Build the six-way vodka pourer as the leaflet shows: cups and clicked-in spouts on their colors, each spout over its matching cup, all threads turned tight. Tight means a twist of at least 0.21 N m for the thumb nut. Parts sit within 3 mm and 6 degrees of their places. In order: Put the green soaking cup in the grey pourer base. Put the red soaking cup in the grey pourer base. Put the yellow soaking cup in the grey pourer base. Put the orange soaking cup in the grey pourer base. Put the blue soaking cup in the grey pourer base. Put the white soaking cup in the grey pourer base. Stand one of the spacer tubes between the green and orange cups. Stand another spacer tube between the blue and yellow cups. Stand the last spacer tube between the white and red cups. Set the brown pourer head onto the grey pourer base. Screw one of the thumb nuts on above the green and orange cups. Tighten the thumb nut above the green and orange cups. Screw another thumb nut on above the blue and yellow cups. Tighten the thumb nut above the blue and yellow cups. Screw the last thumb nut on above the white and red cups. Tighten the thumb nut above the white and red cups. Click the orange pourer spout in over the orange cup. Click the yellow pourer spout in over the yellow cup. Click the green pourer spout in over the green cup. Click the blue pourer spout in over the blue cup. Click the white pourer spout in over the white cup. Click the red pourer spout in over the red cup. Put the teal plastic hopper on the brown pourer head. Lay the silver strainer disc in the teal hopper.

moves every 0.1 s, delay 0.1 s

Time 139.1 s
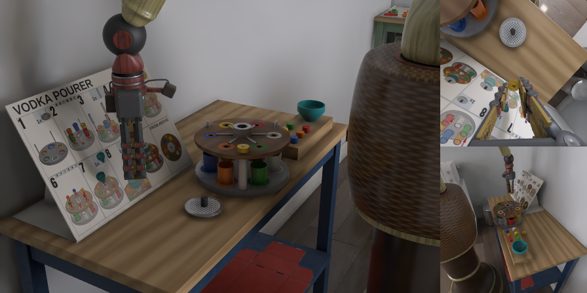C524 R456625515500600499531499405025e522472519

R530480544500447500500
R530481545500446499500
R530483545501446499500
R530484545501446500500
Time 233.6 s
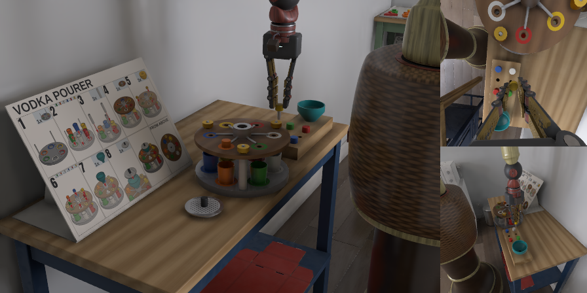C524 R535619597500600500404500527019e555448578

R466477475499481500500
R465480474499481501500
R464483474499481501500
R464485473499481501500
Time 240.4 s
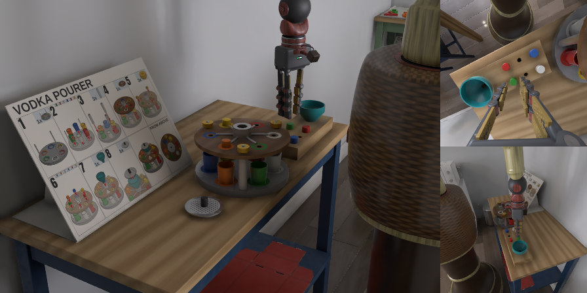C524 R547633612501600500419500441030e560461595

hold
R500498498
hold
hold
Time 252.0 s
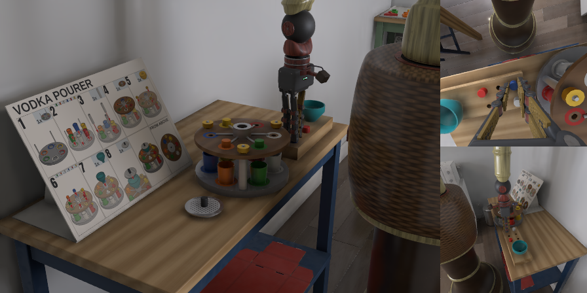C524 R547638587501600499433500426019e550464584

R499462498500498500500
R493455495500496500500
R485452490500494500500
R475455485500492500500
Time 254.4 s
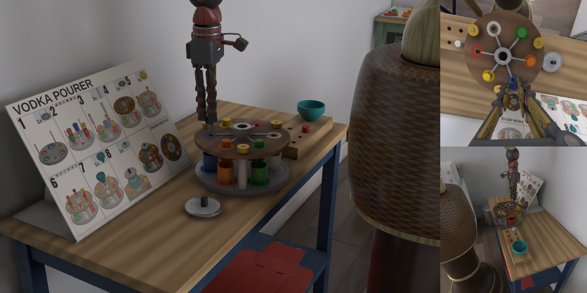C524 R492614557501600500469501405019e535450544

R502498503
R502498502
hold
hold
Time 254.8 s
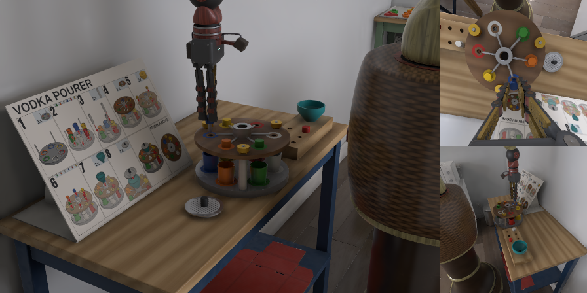C524 R492614557501600500469501405019e536450544

R502504500
R502509500
R502514500
R501515500
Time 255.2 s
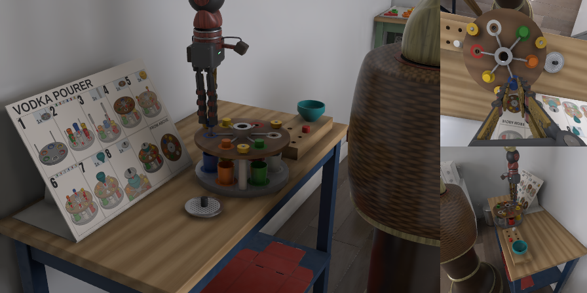C524 R492616557501600500469501405019e534451545

R502514500
R502511500
R502511500
R502513500
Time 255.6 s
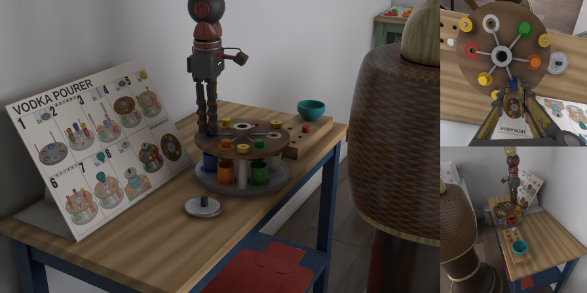C524 R492622557501600500469501405019e531456546

R502514500
hold
hold
R502505500
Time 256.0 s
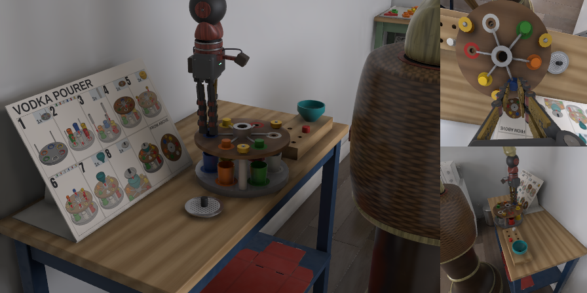C524 R492622557501600501469501405019e530457546

R501498500
R501496500
hold
hold
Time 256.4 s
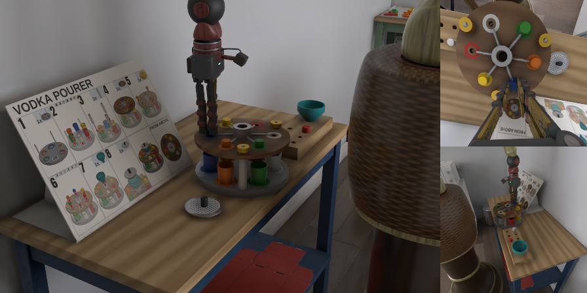C524 R492622557502600500469501405019e531456546

hold
hold
R501497500499500501511
hold
R501497500500500500500
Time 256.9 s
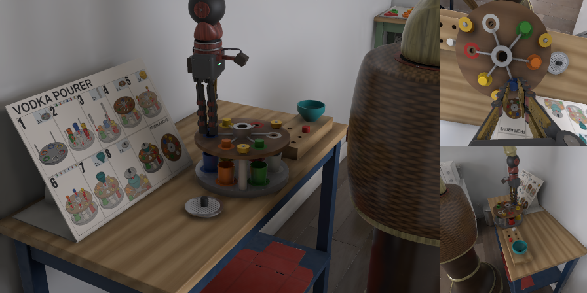C524 R492622557501600500469500405019e531456546

hold
hold
R502497500
R502492501
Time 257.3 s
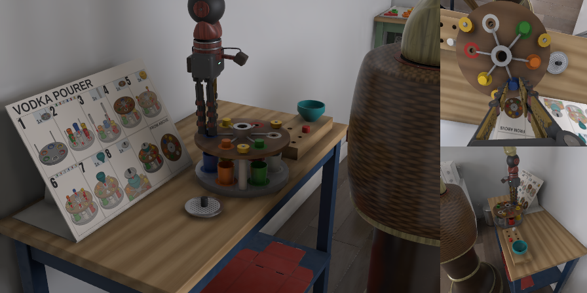C524 R492622557501600500469501405030e531456545

R502484502
R505475504
R511472507
R522475517
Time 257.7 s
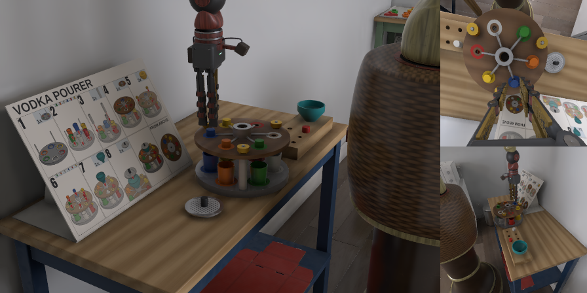C524 R494613558501600500469501405030e537449545

R533481526
R541488533
R543494534
R543500534
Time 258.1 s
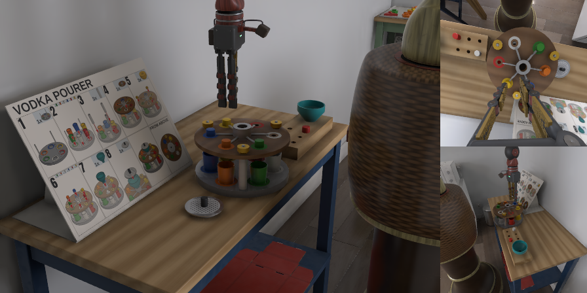C524 R506608569501600500469500405030e545444550

R542504534
R542509533
R541515532
R538524529
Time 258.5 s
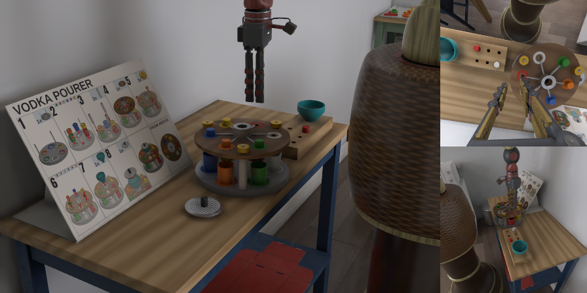C524 R523611583501600500469500405030e553443561

R533531526
R524537520
R516539512
R508532505
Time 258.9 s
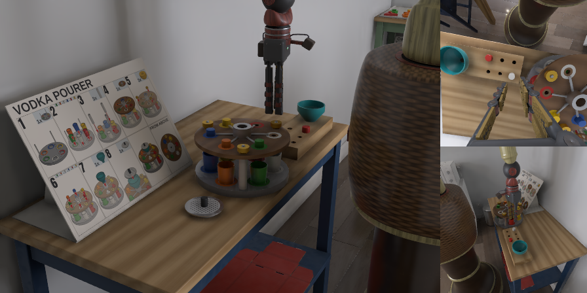C524 R536627594501600500469500405030e552455578

R503521500
R500509499
Re491504508
R501498499500500501500
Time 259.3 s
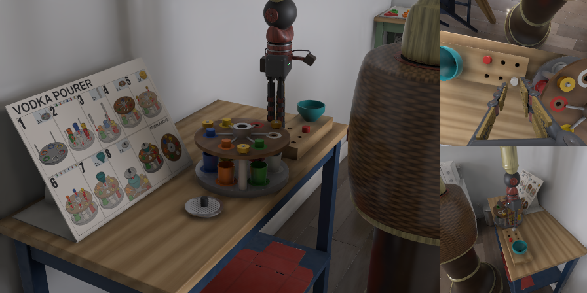C524 R537633594501600500469501405030e550460581

hold
hold
hold
hold
hold
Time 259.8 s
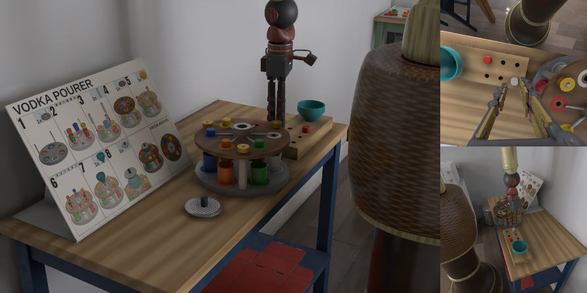C524 R537633594501600500469500405030e550460582

R500498498
R500498497
hold
Re493501502
hold
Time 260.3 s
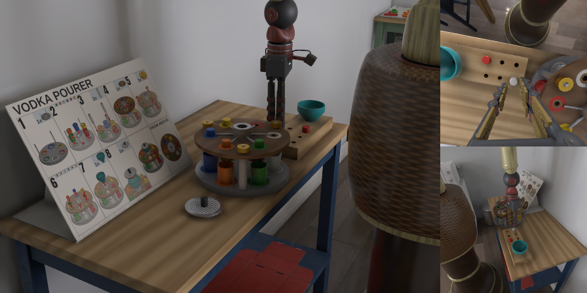C524 R537633593501600500469500405030e549460581

hold
R501503499
R502507499
R502513499
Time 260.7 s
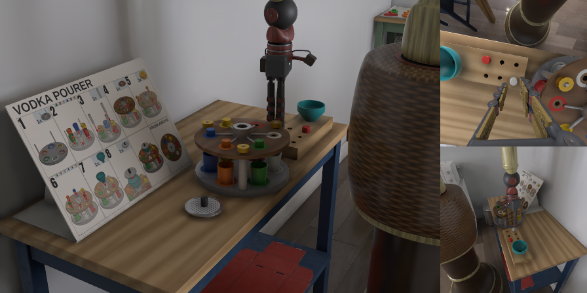C524 R536633593501600500469500405030e548460582

R501516500500500500483
R501514499
R500508499
hold
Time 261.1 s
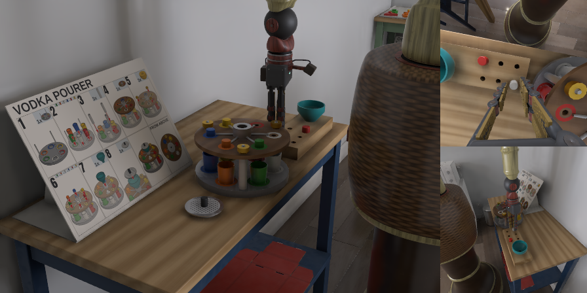C524 R537640593501600499469500405030e546467585

R501499499
hold
hold
hold
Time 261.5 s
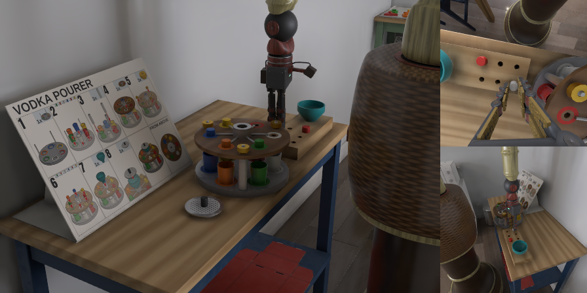C524 R537640593501600500469500405020e546467585

hold
R500499499500500500490
hold
hold
R501492499
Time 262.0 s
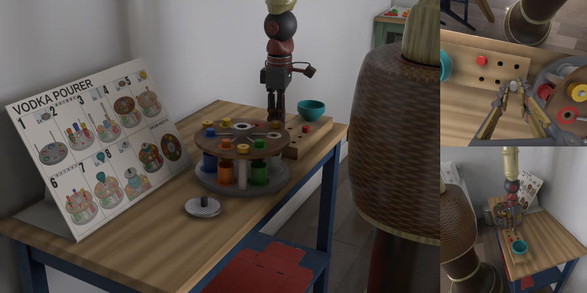C524 R537640593501600500469500405019e546467585

R501483499
R501469499501498500500
R501458498500495500500
R500451492500490500500
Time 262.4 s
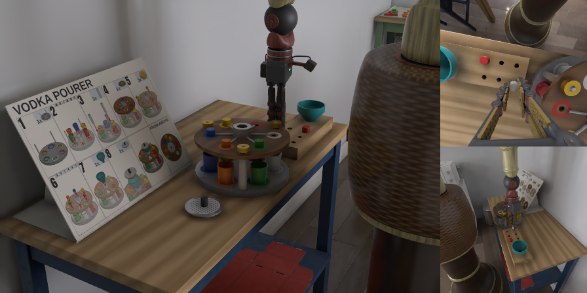C524 R537634593501600500470500405019e548461582

R498450484499485500500
R495455474500482499500
R493461465500481499500
R492471456500481499500
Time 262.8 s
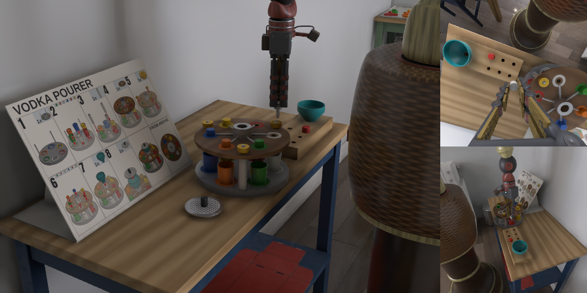C524 R536615588500600501488501401019e556444570

R492480451499481500500
R492491449499482500500e489492468
R492499451499483500500e484498472
R493508460499485500500e479506480
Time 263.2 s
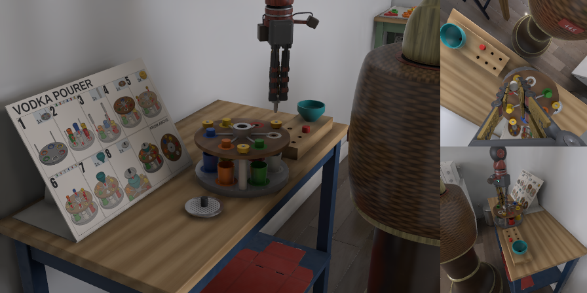C524 R532606566501600502518501402019e555436551

R496515472498488500500e480513489
R499517486
R501515496
R502509500
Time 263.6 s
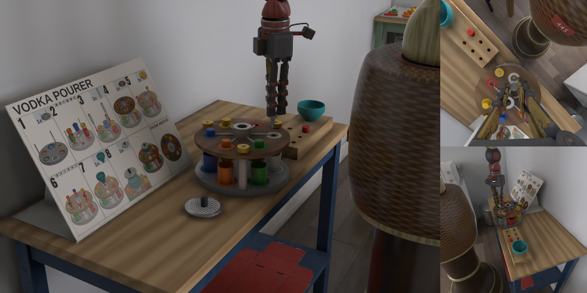C524 R530611556501600501531500405019e549440548

hold
hold
hold
hold
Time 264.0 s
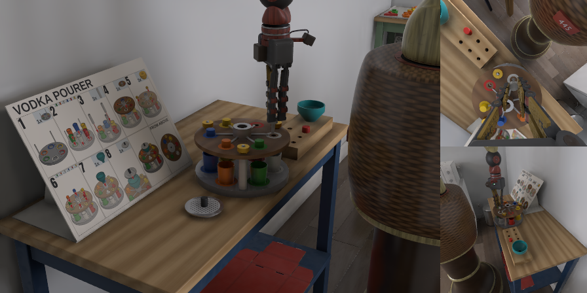C524 R530614556501600500531500405019e547442549

hold
R501499501
R501499502
hold
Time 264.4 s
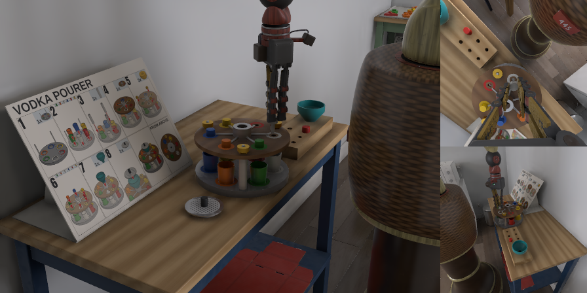C524 R530614556501600500531500405019e547442549

hold
hold
R503503501
R504509501
R503514501
